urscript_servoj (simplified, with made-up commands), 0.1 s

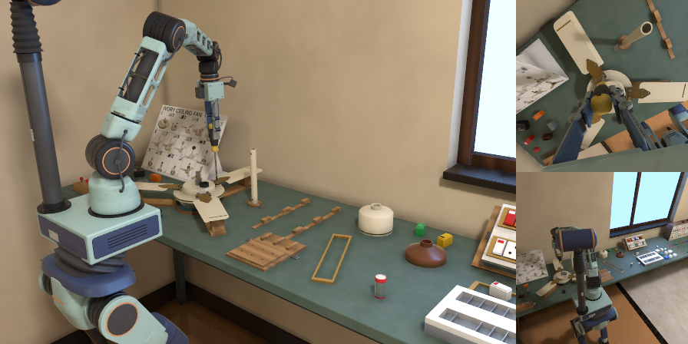R joints 15 28 43 88 -20 70 48, 528 141 260, 3 1 -100, -29 -96 -1, 31. Torso joints 321. Base. Camera -651 -1167 689, 69 65 -31, 67 -74 -3
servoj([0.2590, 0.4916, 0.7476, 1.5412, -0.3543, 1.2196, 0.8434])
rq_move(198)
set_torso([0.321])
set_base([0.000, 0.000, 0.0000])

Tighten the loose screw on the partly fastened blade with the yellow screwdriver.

servoj([0.3492, 0.5348, 0.8812, 1.5419, -0.4216, 1.2401, 0.4020])
rq_move(215)
set_base([0.000, 0.000, -0.0001])
